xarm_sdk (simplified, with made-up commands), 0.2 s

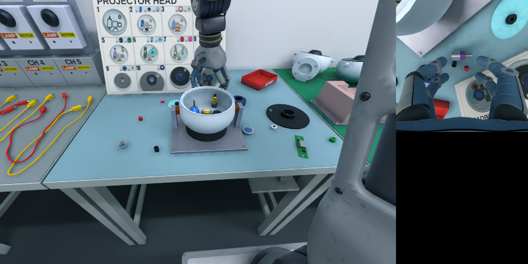R 813 110 803, 9 -6 -99, 55 83 0, 56, tips 19 -36 147, 18 36 147, -18 35 147, -18 -36 146. Base. Head -4 43. Camera 317 184 1071, 73 -5 -68, -7 -100 0
arm.set_servo_cartesian([812.7, 109.6, 802.7, -180.0, 6.2, 146.6])
arm.set_gripper_position(375)
arm.move_thumb(18.9, -35.6, 146.9)
arm.move_index(18.4, 36.1, 146.9)
arm.move_middle(-18.4, 35.5, 146.5)
arm.move_ring(-18.4, -35.5, 146.3)
base.move(0.0, 0.0, 0.0)
head.move(-3.9, 43.1)

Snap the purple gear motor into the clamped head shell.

arm.set_servo_cartesian([812.7, 109.6, 811.7, -179.9, 6.2, 146.6])
arm.set_gripper_position(382)
arm.move_thumb(18.9, -35.7, 146.9)
arm.move_index(18.4, 37.3, 146.9)
arm.move_middle(-18.4, 35.1, 146.7)
arm.move_ring(-18.4, -35.4, 146.4)
head.move(-4.0, 43.1)
